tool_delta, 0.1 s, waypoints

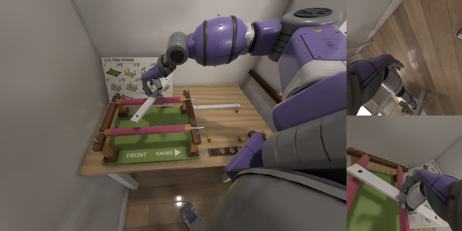R -88 331 406, 0 100 0, -92 0 39, 23, tips 15 25 125, 25 62 126, 6 63 126, -10 42 56. L -10 841 -447, 92 39 -7, 33 -64 69, 96, tips 15 12 123, 21 -106 124, 4 -106 125, -13 -107 122. Base. Head -40 50. Camera 1324, 0 76 65, 100 0 0

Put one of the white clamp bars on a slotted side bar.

R498499499500500500486t503522493i498489496m499489496r500501500 L499502501500500500500 B472529536 E504500
